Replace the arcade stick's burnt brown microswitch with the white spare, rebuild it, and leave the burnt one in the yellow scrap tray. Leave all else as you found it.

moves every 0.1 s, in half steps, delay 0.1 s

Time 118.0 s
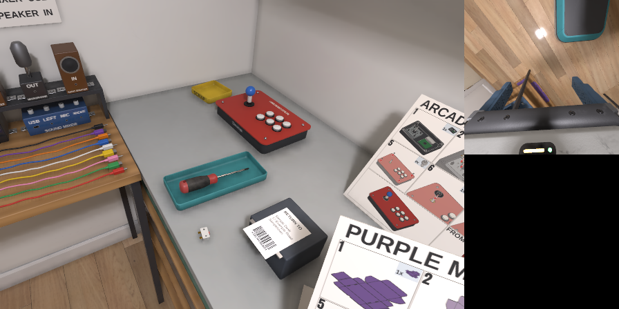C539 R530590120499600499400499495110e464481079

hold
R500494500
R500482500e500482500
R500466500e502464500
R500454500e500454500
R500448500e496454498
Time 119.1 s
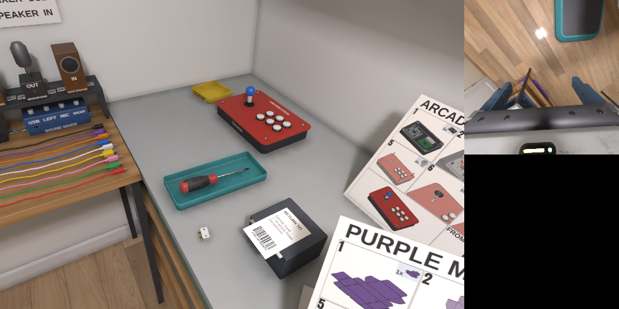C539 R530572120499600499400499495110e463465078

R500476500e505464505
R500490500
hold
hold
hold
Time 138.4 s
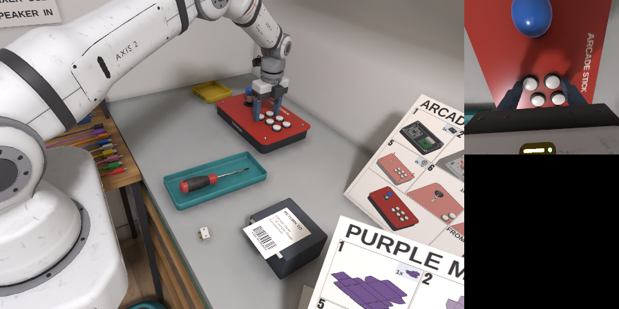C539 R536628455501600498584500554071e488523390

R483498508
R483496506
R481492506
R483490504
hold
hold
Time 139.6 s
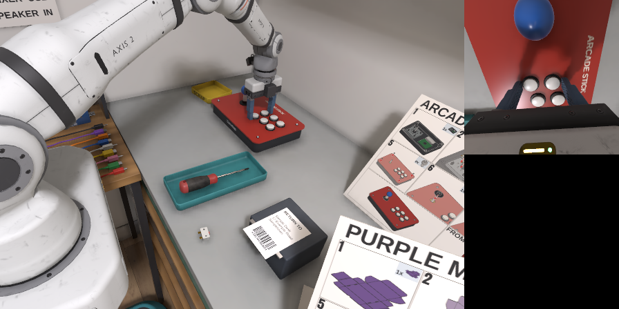C539 R530628457503600499585499552072e484521391

R440500493500502504490
R440500481500502504460
R441500471498500504460
R444500465497500506460
R455498471500502502460
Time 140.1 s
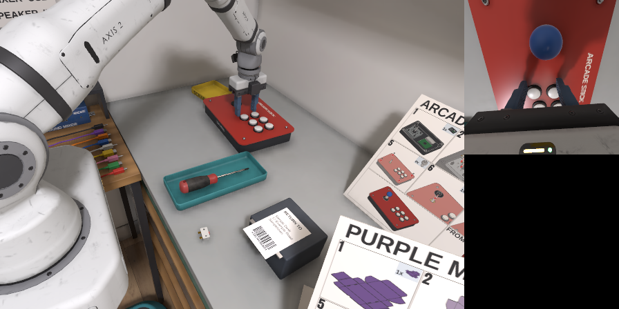C539 R517627456501600500585499552045e478513391

R470500482500502502464
R510502497498500500500
hold
hold
hold
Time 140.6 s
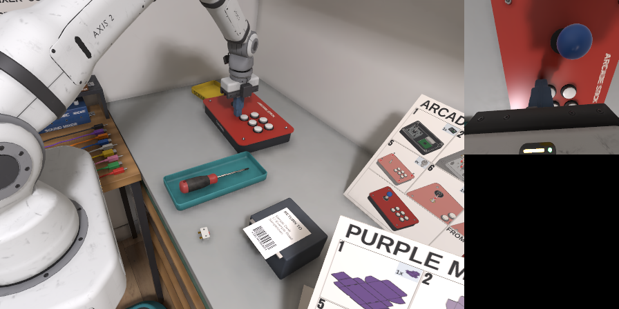C539 R513627454500600501585499553000e476510391

hold
R506484499
R506472499
R508468499500498498500
R504480500500496500540
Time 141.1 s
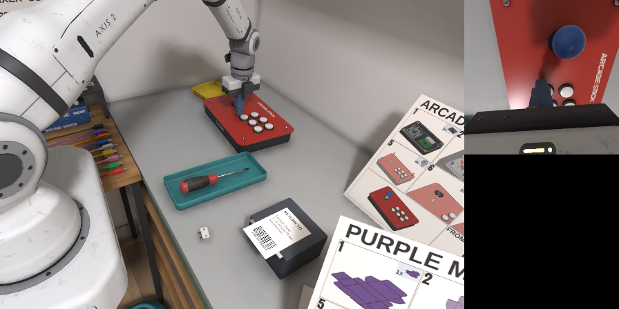C539 R514625454500600501585499552000e476508390

R504494502498496500540
R508498503500492498540
R523498513503470494540
R542500523501448492540
R553504528499436492540
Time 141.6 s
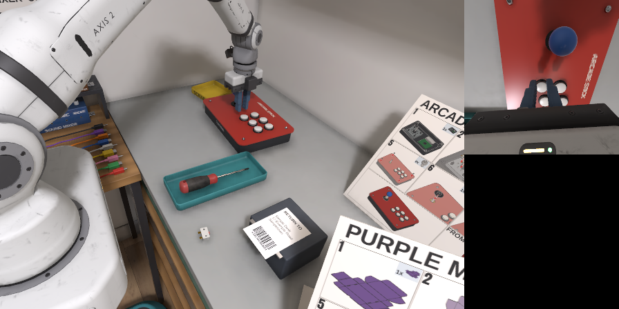C539 R517622455502600502579497562022e477508390

R557504529499432490540
R557500529499430488540
R557500529499430488540
R557502529497430488540
R557502529497430488540
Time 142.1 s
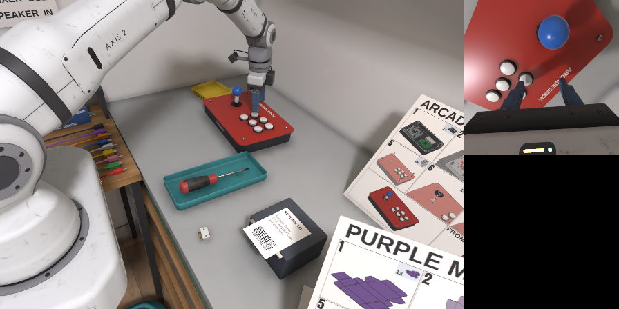C539 R532623463509599504526493596067e482519392

R557502531496430485534
R555502529494432485500
R547502526493442487500
R536500518495456489500
R519500510499476494500
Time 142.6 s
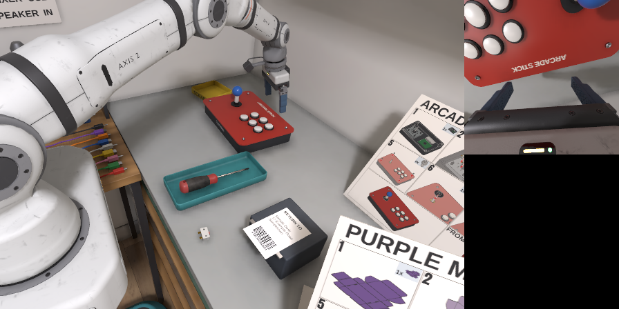C539 R546623471517598508465499594110e487534394

R506498503500492498500
hold
R500500500
hold
hold
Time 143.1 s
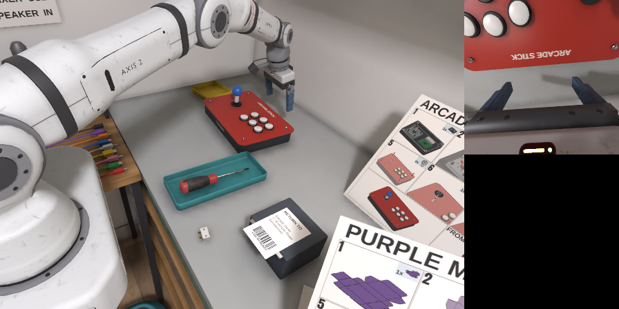C539 R549623472518598509455501589110e488537394

R498516500
R496532500
R494550501
R494552501500500502500
R494540499
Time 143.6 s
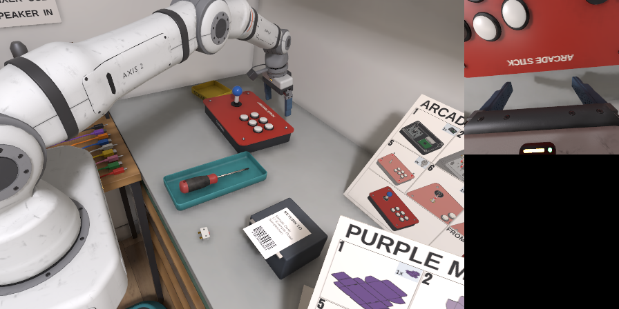C539 R548628472518598509455501589110e488541395

R496516498
R493504495
R489500495
R483500494
R477500491
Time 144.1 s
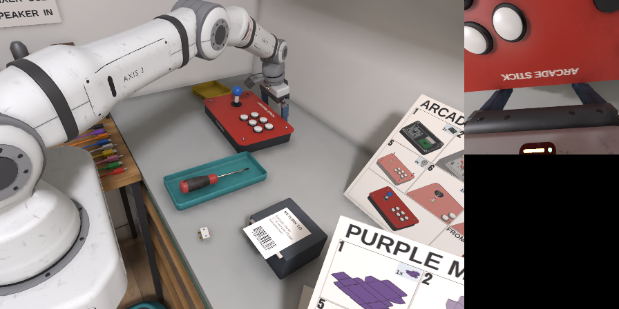C539 R546635472517598509455500589110e487542395

R465500488
R454500483
R450504482
R448506482
R448506482
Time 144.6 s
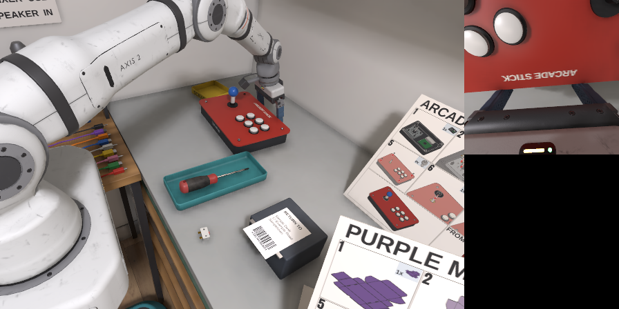C539 R542635470518598510454500589110e485533395

R448506482
R448506482
R448506482
R446506480
R450506482
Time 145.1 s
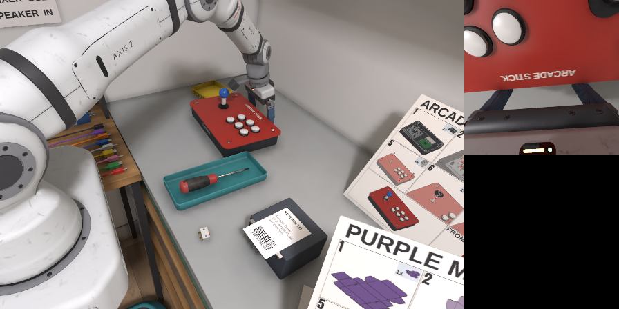C539 R534634467519598510454500589110e481525395

R459506485
hold
hold
hold
R471508487
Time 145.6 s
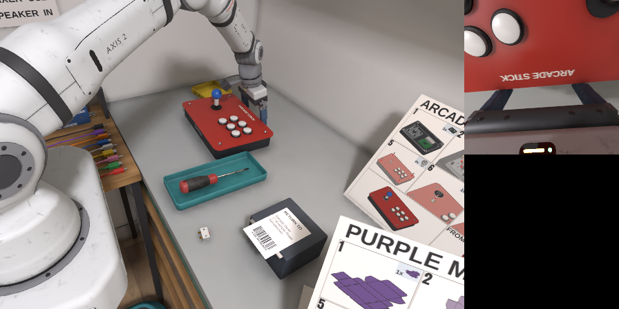C539 R528634465518598510455500589110e479521395

R452508478498502502500
R437508472498504502500
R431508470
R431508472
R429510472
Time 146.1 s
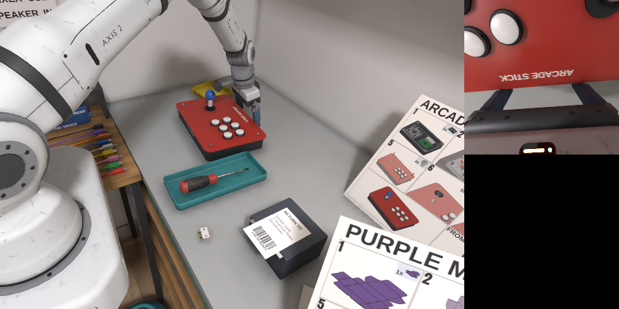C539 R522634462519598510456499590110e476516394

R429508472
R429508470
R427508469
R427510469
R427510469
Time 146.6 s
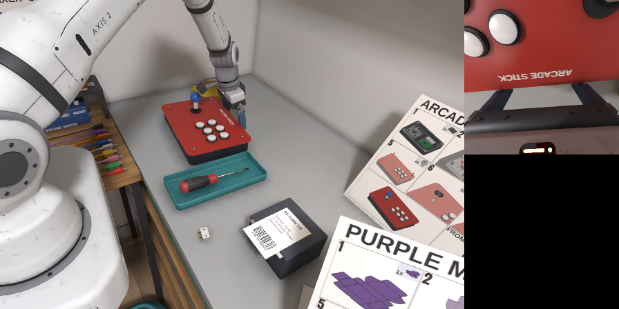C539 R510634458519598510456499590109e470509393

R496498500500500500500
hold
hold
hold
hold
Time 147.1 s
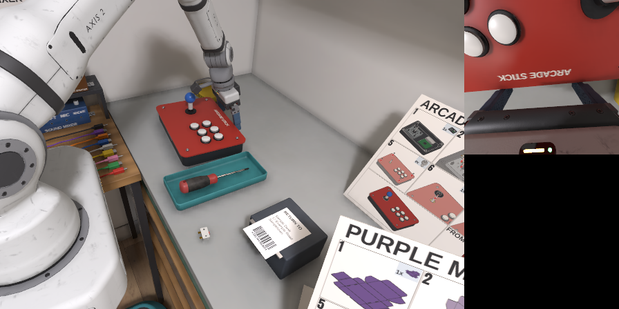C539 R507634457518598511456498590110e469508393

hold
R500502498495500509500
R498504498490500519500
R496506498487500525500
R494506497487500525500
R496506498487500525500
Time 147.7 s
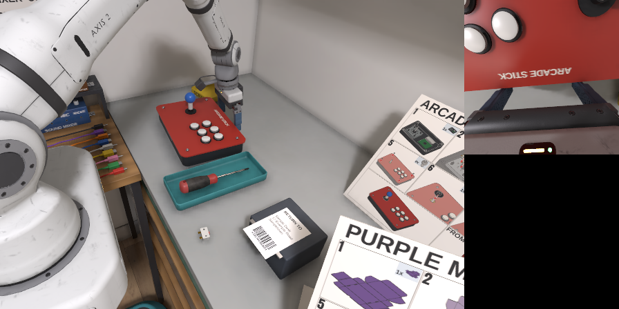C539 R506634456507600504457499590110e472511394

R496504498487500525500
R490502497492500515500
R485498494
R483494492
R475494489
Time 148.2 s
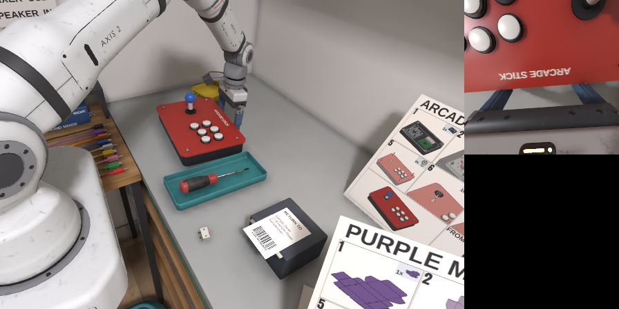C539 R505636456492600496457500590110e476517395

R469496486
R466496484
R464498484
R464498484498500502500
R461498485
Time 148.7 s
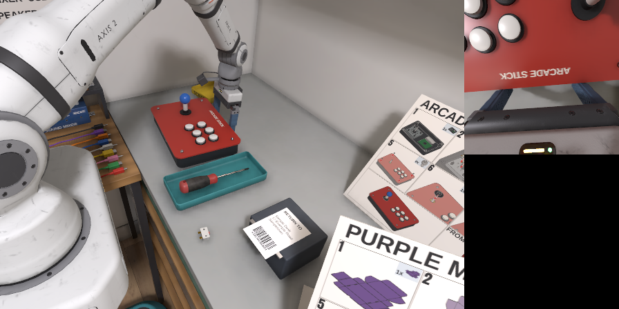C539 R501635454492600497457499590110e473513394

R462498483
R464498482
R466498484
R465496486
R465496486
